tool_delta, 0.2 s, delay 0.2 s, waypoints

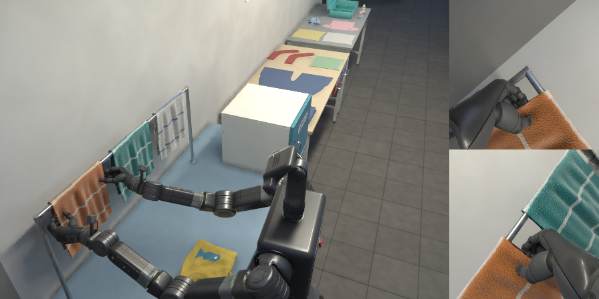R -510 988 1211, -98 0 -18, -18 -1 98, 18, tips 15 30 124, 21 63 126, 4 63 125, -12 64 122, -27 66 110. L -606 989 993, -51 0 86, 86 0 51, 18, tips 15 -30 124, 21 -64 125, 4 -64 125, -12 -64 122, -28 -66 109. Base. Camera 1439, -1 58 82, 100 2 0

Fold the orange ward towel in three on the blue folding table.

R499493505500500500499t500500500i500499500m500502500r500500500l500500500 L500506504500500500500t500500500i500500500m500499500r500500500l500499500 B500500500
